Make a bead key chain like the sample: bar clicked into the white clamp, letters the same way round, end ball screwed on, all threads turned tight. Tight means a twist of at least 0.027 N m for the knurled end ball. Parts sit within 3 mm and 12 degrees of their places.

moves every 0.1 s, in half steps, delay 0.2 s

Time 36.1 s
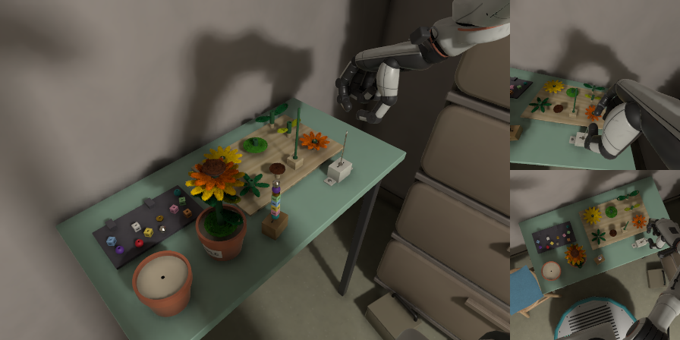C542 R553603413470594483451500587008t525545655i525588657m509562605r486557594l470556585e567495311

R397486481499472502500
R397498482499474502500
R398512485499476502500
R400520486499478502500
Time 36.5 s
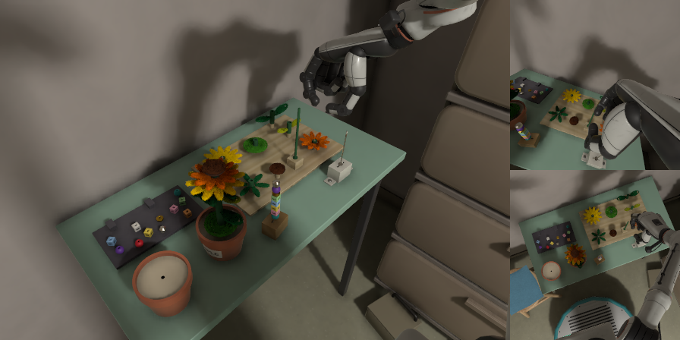C542 R533597410474594478435500576008t525545655i525588657m509562605r486557594l470556585e560493310

R401530488499478502500
R403538487501478503500
R406546486499480502500
R410548486499482502500
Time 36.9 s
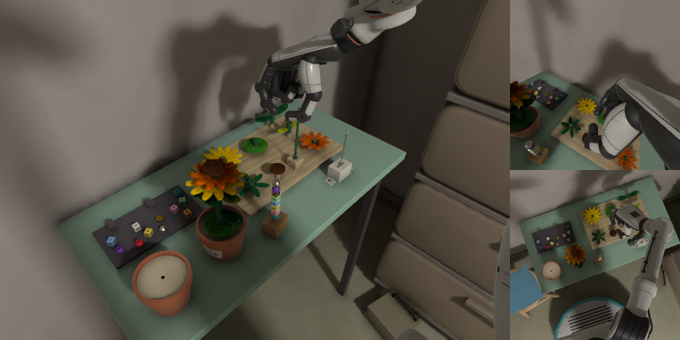C542 R512601407479594473423501563008t525545655i525588657m509562605r486557594l470556585e553496315

R410552486501480503500
R412552487502482501500
R415550486502482501500
R417548485501484503500
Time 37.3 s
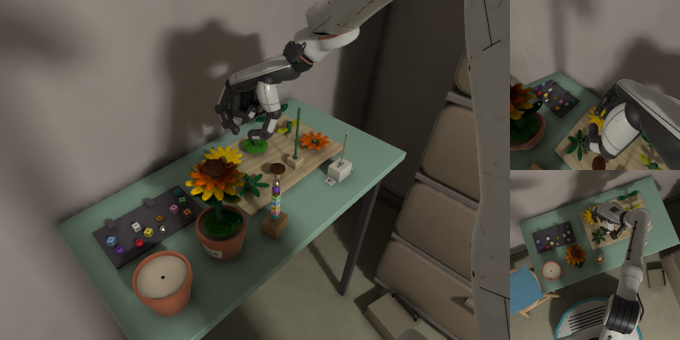C542 R492612404483594469413501550008t525545655i525588657m509562605r486557594l470556585e544502322

R426544486501486503500
R434538487501488503500
R444534489503488503500
R454528491504490502500
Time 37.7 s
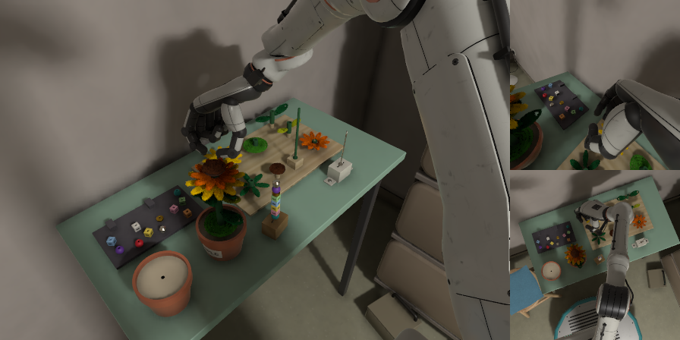C542 R474623401488594467407501538008t525545655i525588657m509562605r486557594l470556585e535510328

R464522493502494501500
R472516495502496501500
R484508496501498503500
hold
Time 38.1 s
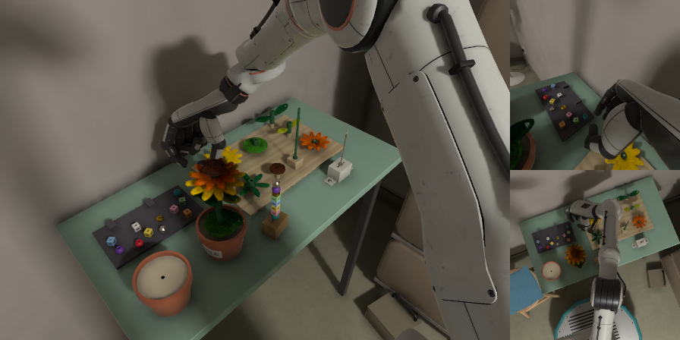C542 R464630399490594467405501530008t525545655i525588657m509562605r486557594l470556585e530516331

hold
R501498498500500500500
hold
hold
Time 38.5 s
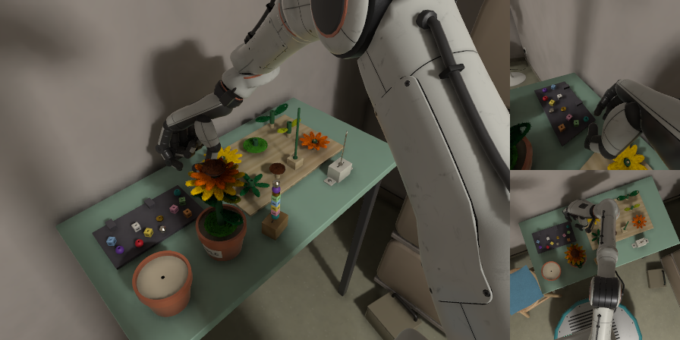C542 R462631399490594467404500529008t525545655i525588657m509562605r486557594l470556585e529517332

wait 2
R502498501
hold
R503498499
hold
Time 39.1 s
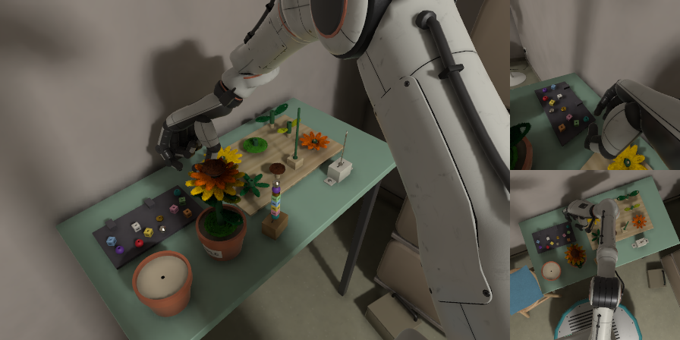C542 R462631399490594467404500529008t525545655i525588657m509562605r486557594l470556585e528518332

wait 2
R492506494
R482516490
R473524486
R469526485
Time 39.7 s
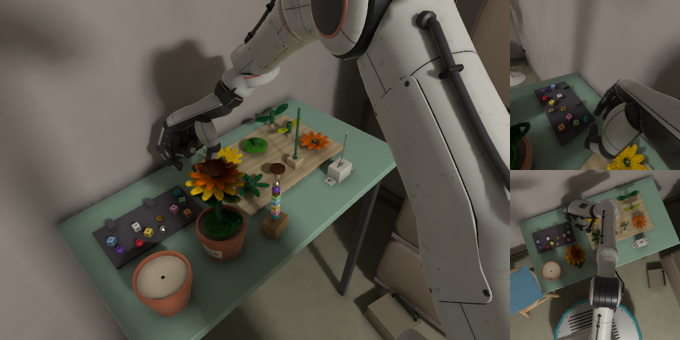C542 R461631399490594467404500529008t525545655i525588657m509562605r486557594l470556585e528518332

R471528486
R477528488
R485526494
R493526495
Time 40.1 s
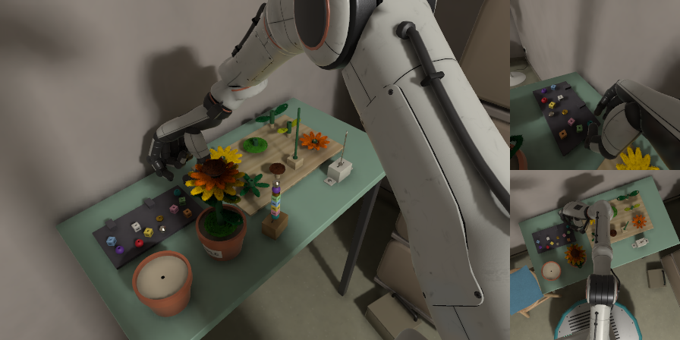C542 R455638396490594467404501529008t525545655i525588657m509562605r486557594l470556585e525521332

R499524497
R501518498
R501512498
R501508498
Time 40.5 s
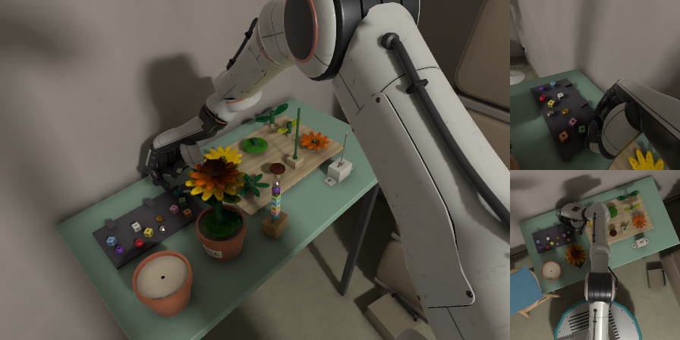C542 R453644395490594467404500529008t525545655i525588657m509562605r486557594l470556585e523524334

hold
hold
Rt500502500i500497500
Rt500505500i501495500
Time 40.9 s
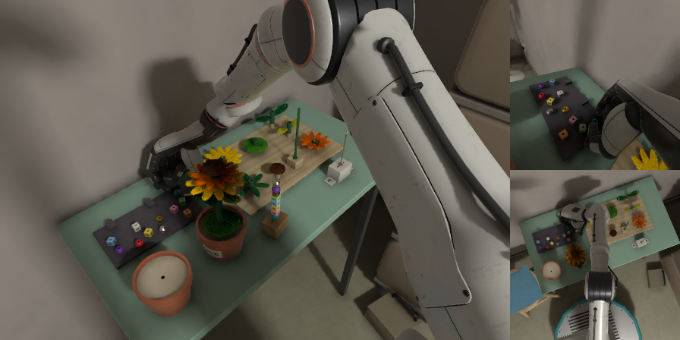C542 R453646395490594467404500529008t525545655i525588657m509562605r486557594l470556585e523525334

Ri501495500
Rt500504500i501494500
Ri500495500
Rt500503500i500494500
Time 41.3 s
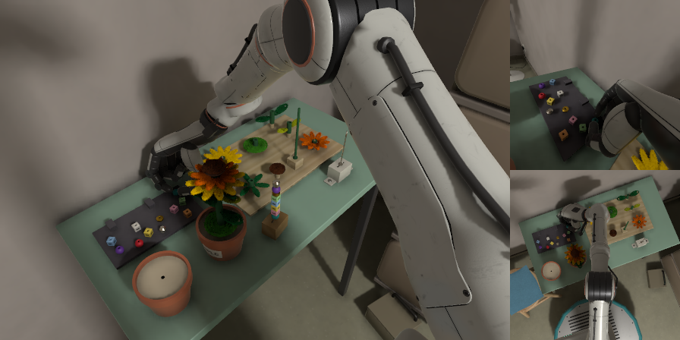C542 R453646395490594467404500529002t525550655i526584657m509562605r486557594l470556585e523525334

Rt500500499i500498499
Rt500502498i501497497m500500497r500500497l500500498
Ri501497497m500499495r500500496l501500496
Rt500505498i500495498m500500495r500500496
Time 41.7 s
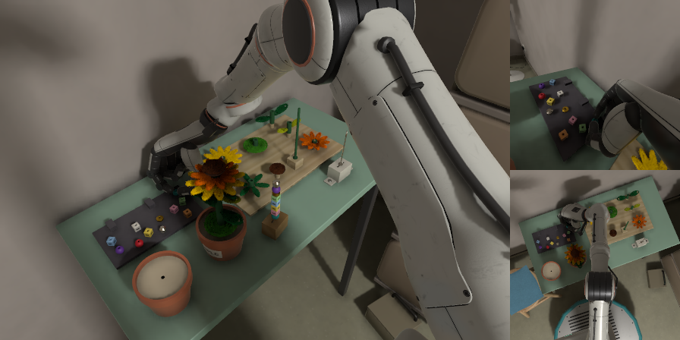C542 R453646395490594467404500529000t525550655i526581657m509562605r486557593l470556584e523525334

Rm500500495r500500496l501501496
Rt500503499i500497499m500500496r500500496l501501496
Rm500500496r499501497l500501497
R503498499m500501497r499502498l500501498
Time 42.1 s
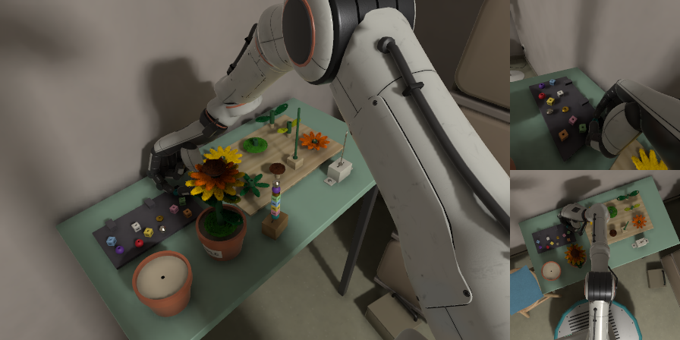C542 R453646395490594467404500529000t524550655i526580657m509562598r486557588l470556579e523525334

R503486499
R504470500
R517448505500504500500
R537438511500508500500
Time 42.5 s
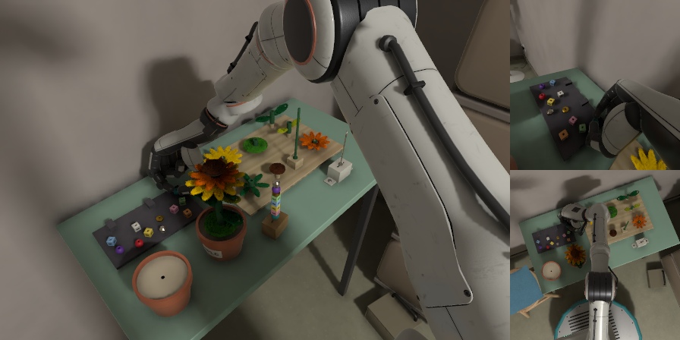C542 R453644395490594467404500529000t524550655i526580657m509563595r486558585l470558577e523524334

R559432520499512502500t500504498r500501499
R576438526499516502500i501496498m500500499l500500499
R588440528499518502500t501505498i501495498m500500498r500501497l500501498
R590444527499518502500t501506498m500501497l500501497
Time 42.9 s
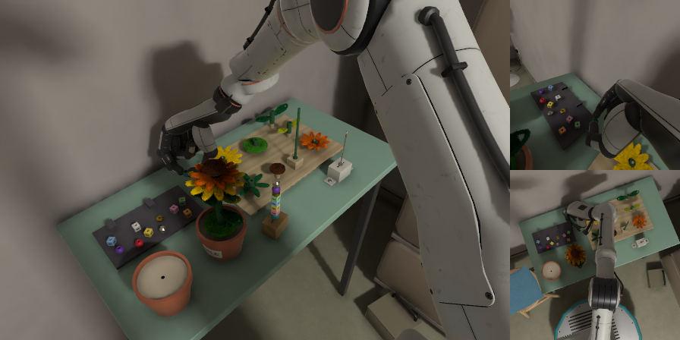C542 R462631399487594468407499536000t524550655i526580657m509563595r486559585l470558577e528516331

R590446529500516500500i501494497m500501497r500501497
R590446529500516500500t500507497m500501497r499501497l500501498
R588444528500518500500r499501498
R588442528500518500500
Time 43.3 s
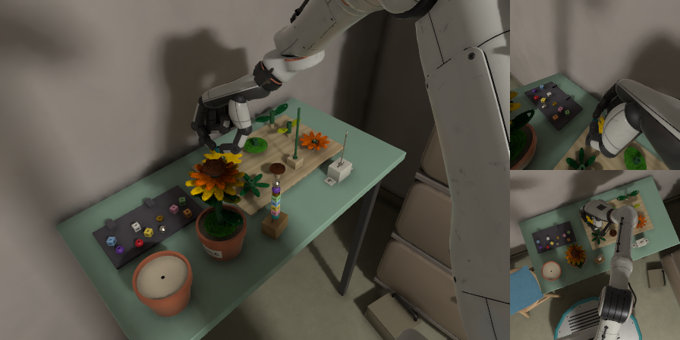C542 R481619406481594471413497549001t525550655i526580657m509564591r486560581l469559573e539507326

R587442526500516500500t501507497m500500499r500501499
R588444524502516501500
R591444521502518501500
R593444516500520500500
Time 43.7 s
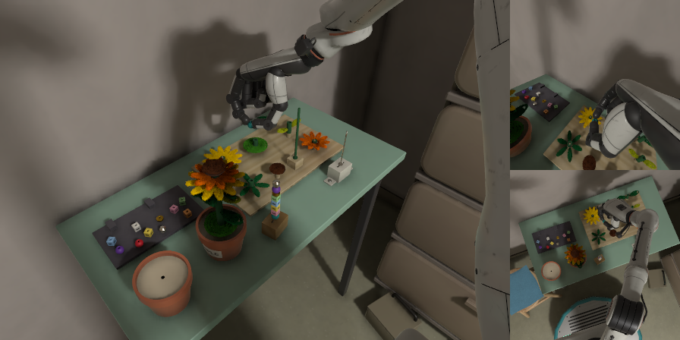C542 R500607412476594475420496560001t524550655i526580657m509564589r485561580l468560572e548502322

R596452510500522500500
R599466507500524500500
R601488502498524499500
R604506496497524497500
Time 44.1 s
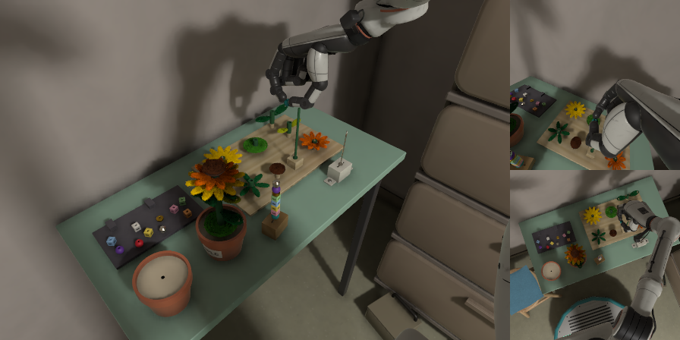C542 R521596416471594480431494572001t524550655i526580657m509564589r486561579l468560572e556496316

R595526490495522496500
R581534489497518497500
R564540488498514495500
R553538488498512495500t501506497
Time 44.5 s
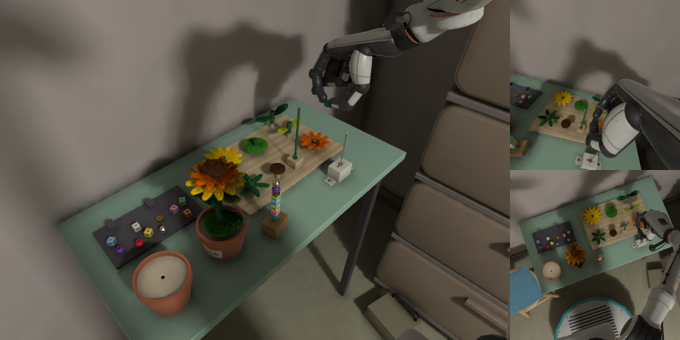C542 R542599415468593483445497584001t524550655i526580657m509564589r486561579l468560572e563494312

R537536490497508497500
R525534491497506497500
R513528495t500505498i501495498
R503516497m500500501
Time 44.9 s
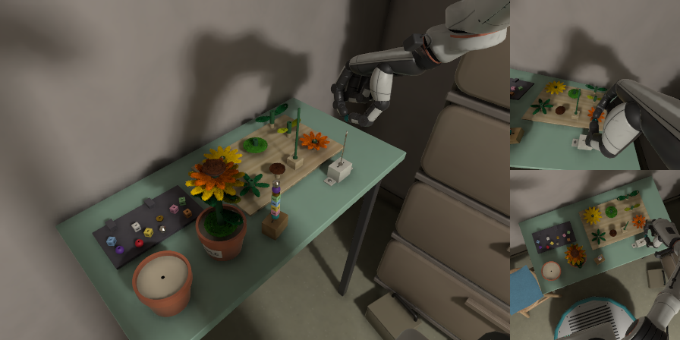C542 R553607413469594484452499588001t525550655i526580657m509564589r486561579l468560572e567495312

R499508497t500504498i500496498r500500501
Rt500503499i500497498m500499503r500499502l501499502
Rm500499504r500499503l501498503
Rr500499503
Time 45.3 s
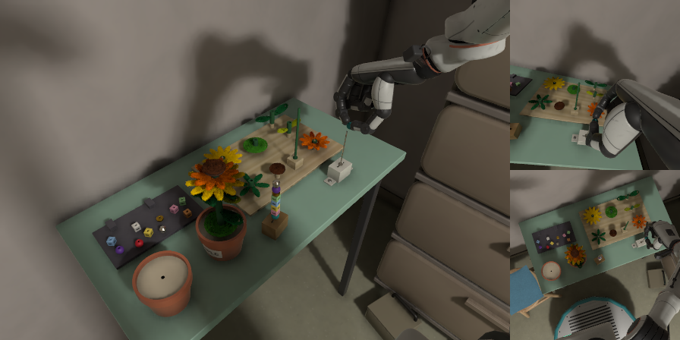C542 R554611413469594484453500588001t524550655i526580657m509564590r486561580l468559573e568496313

Rm500500502l501499502
hold
hold
R497498497
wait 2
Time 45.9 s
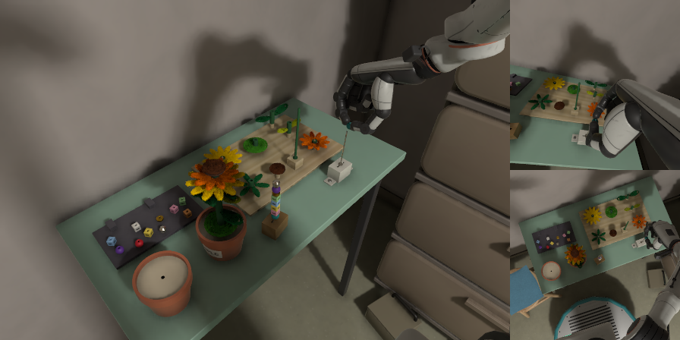C542 R554611413470594484453500588000t524550655i526580657m509563594r486559584l469557576e567496313

hold
R498498499
R496502498
R494504498
R492506499
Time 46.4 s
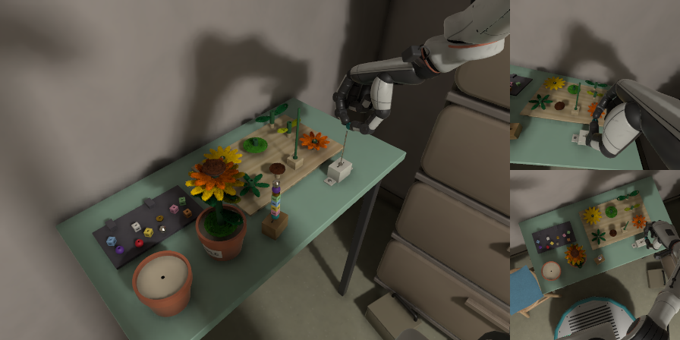C542 R553611413470594484453500588000t524550655i526580657m509563594r486559584l469557576e567496313

R494504500
R497504497
hold
R501502498
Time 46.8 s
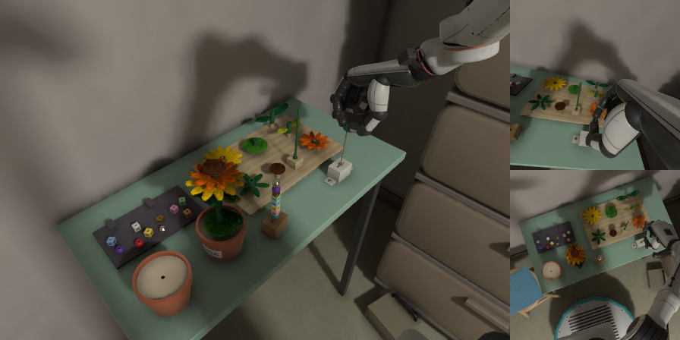C542 R552612413470594484453500588000t524550655i526580657m509563594r486559584l469557576e567497314

hold
R499502497
R499502497
R499506497
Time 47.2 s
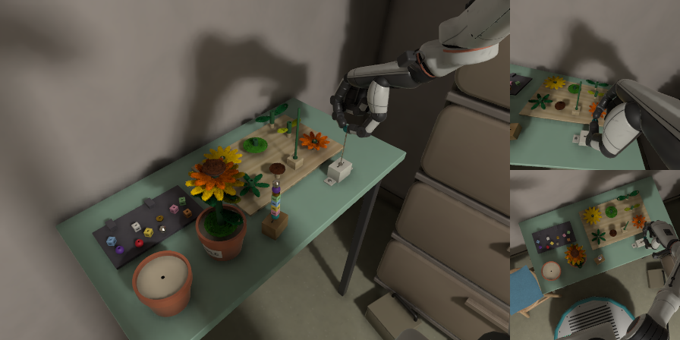C542 R552613413470594484453500588000t524550655i526580657m509563594r486559584l469557576e567497314

R499508497
R499508497
R499506497
Rt501504498m500500501
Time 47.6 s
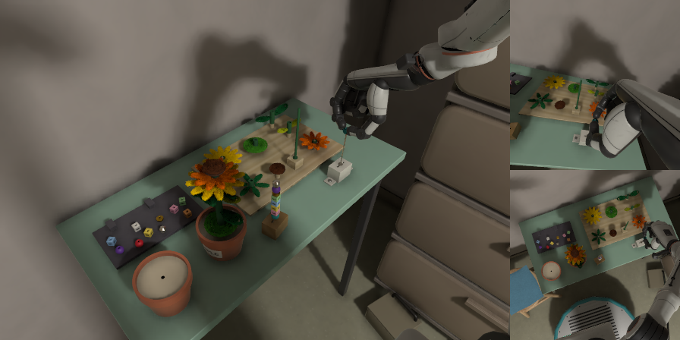C542 R552615413470594484453500588000t524550655i526580657m509563594r486559584l469557576e567497315

Rt501503498r500500501
hold
hold
R499510497
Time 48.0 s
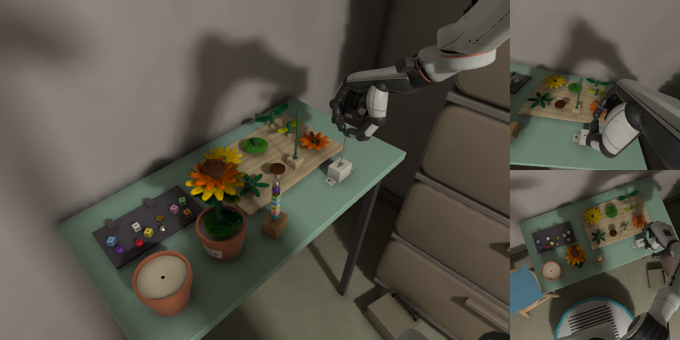C542 R552616413470594484453500588000t524550655i526580657m509563594r486559584l469557576e567498315

R499522497
R499538497
R500546500
R500550500
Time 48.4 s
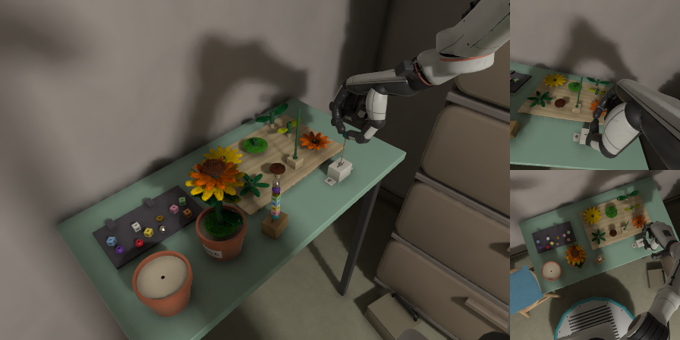C542 R552618413470594483453500588000t524550654i526580657m509563594r486559585l469557576e568499316

R501548498
R501542498t501504498i501496498m500500499r500500499
R501536498t501505498i501495498m500500498r500501498l500501498
R501530498i501496498m500501497r500501497
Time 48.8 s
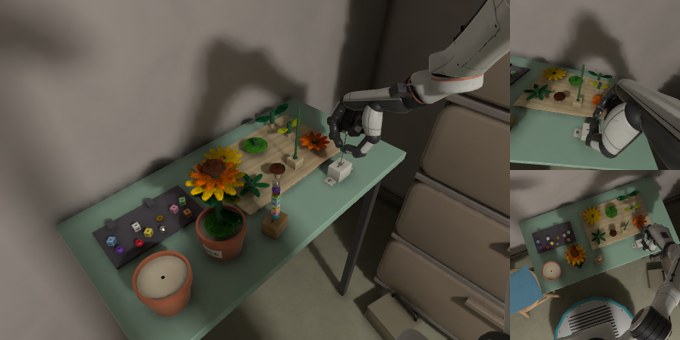C542 R552629413470594483453500588000t524550654i526580657m509563594r486559585l469557576e569503321

R499524497t500504499
R499516497t500503499i500497498m500500501r499500500l501500500
R498508499i500498499r500500501l501500501
R500504500t500501500i500499500m500500501l500500501
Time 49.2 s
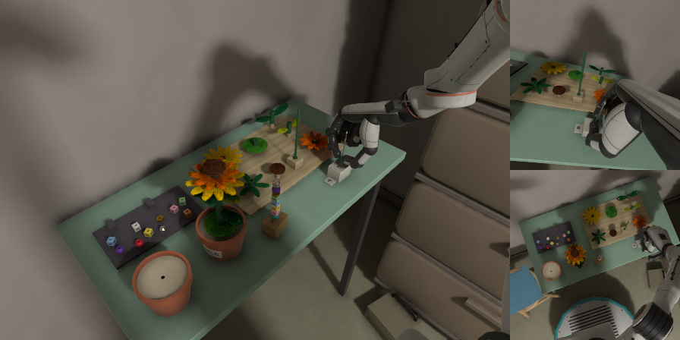C542 R552636413470594483453500588001t525550655i526580657m509564591r486560582l469558574e570507324

Rt500499500i500501500m500500499r500500499l499500500
Ri500502500r500500499l500500499
R499498497t500498500i500503500
Rt500497500i500503500
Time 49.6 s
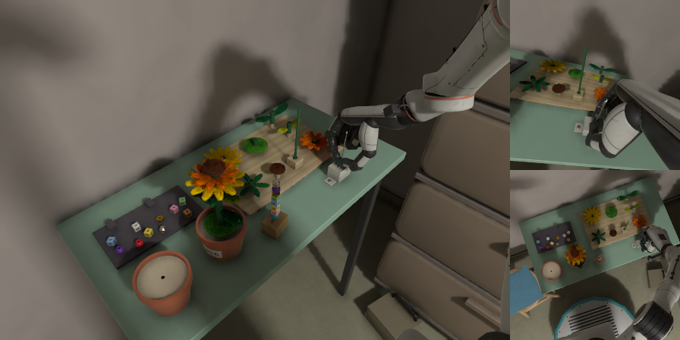C542 R552638413470594484453500588001t525550655i526580657m509563592r486560583l469558575e570508325

Rt500494500i499507500m500500502r500499502l501499502
Rt500497500i499505500m500499507r500498506l500500504
Rm500500508r500498506l500500505
Rm500500508r500499506l500500504
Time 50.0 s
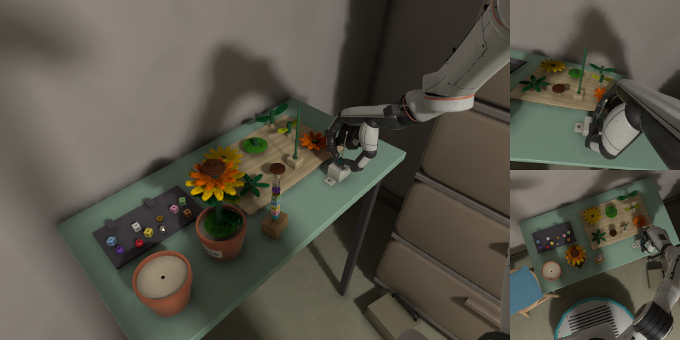C542 R552638413470594484453500588007t524546655i526585657m509563592r486559583l469558575e570508325

Rm500499505r500499506
Rm499499504r500500503l500500502
Rm499500503r500500502l501500502
Rr500500501
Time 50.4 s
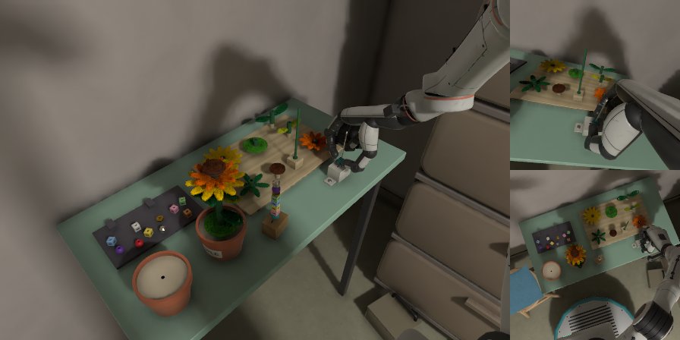C542 R552638413470594484453500588009t524545655i525588657m509562602r486557591l469557580e570508325

Rl501499501
Rl500499501
Rl500499501
Rl500499501
Rl501499501
R499494497l501499501
R499482497
R503466499
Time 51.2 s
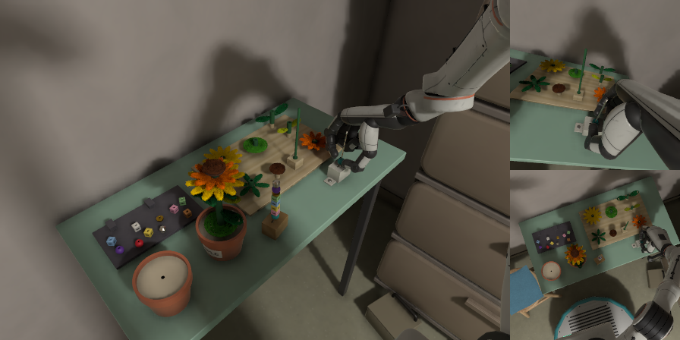C542 R552638413470594484453500588009t524545655i525589657m509562605r486557593l470556584e570508325

R516454509498494506500
R528448516493486510500
R525438519491482511500
R510428517491480511500
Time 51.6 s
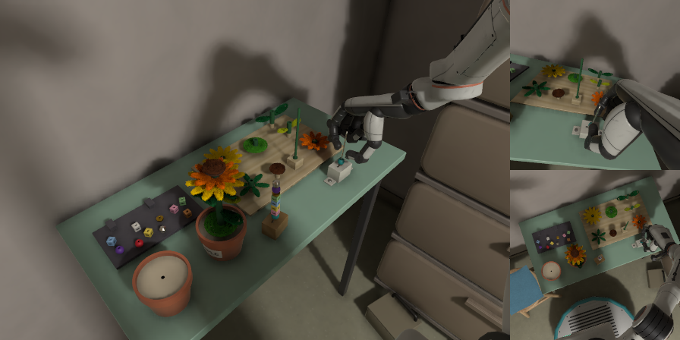C542 R554630414468593482450500587009t524545655i525589657m509562605r486557593l470555584e571506323

R503428508493482510500
R502434501494484508500
R501442498494486508500
R500452500495488507500
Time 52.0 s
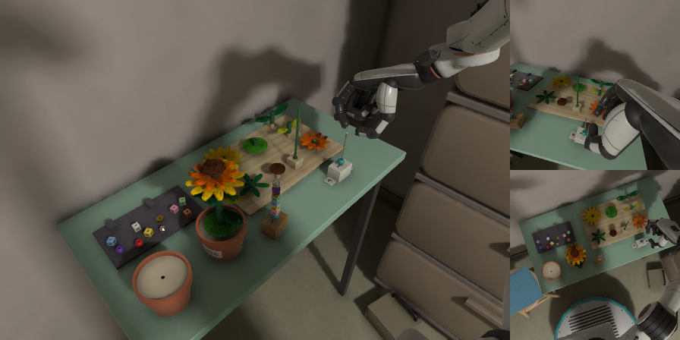C542 R557616417465589473439500579009t524545655i525589657m509562605r486557593l470555584e574510326

R501462498496492505500
R499470497497494503500
R499482497497496503500
hold
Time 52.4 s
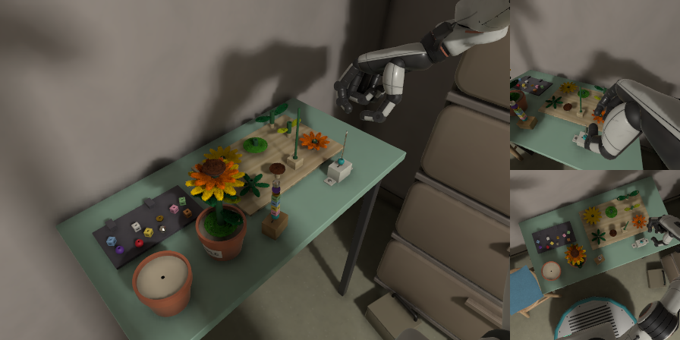C542 R557606417464587467433500574009t524545655i525589657m509562605r486557593l470555584e574511327

R499498497
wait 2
Rt500496505i498506507
Rt500480518i496524519
Rt500458521i495545519
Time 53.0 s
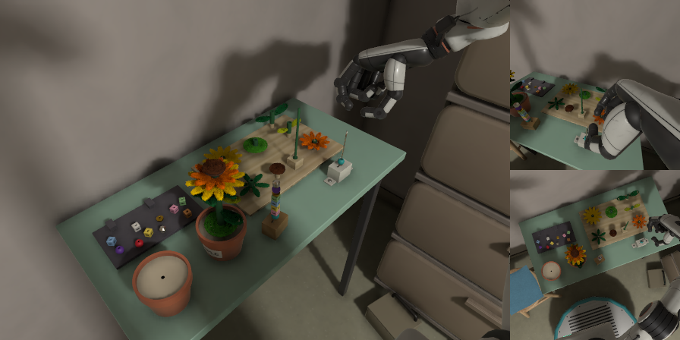C542 R557605417463587466432500573009t524545655i525589657m509562605r486557593l470555584e575512327

Rt499453513i498543509
Rt498464502i502525501
Rt498483498i502513498
Rt498493498
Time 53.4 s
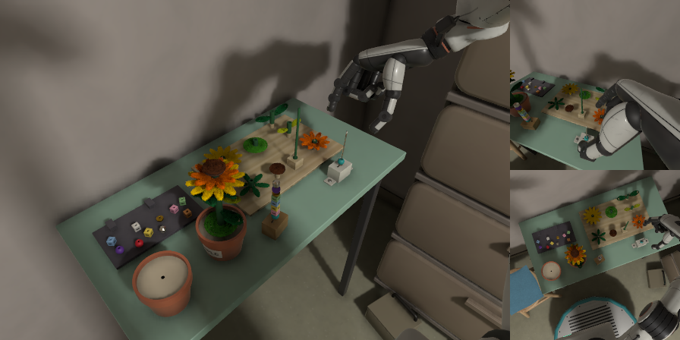C542 R557605417463586466432500573074t524503678i520635679m508562605r486557593l470555584e575512327

hold
hold
hold
hold
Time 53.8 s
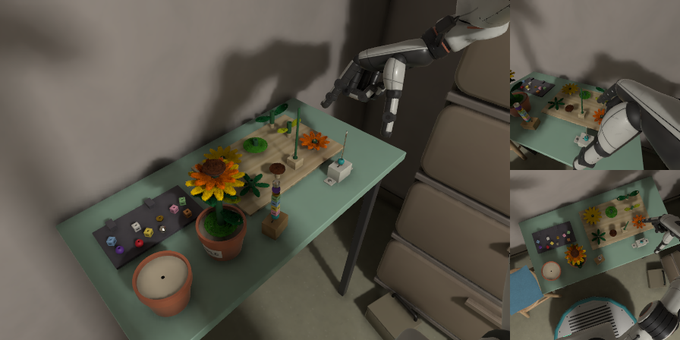C542 R557605417463586466432500573098t522485675i522646677m508562605r486557593l470555584e575512327

R481494505502498501500t500508501i500496501
R460488511504496500500t500514502i500490501
R437484515504494500500t500516501i500489500
R421482517506492500500t500512500i500491499
R405482514507492499500t500511500i500491500
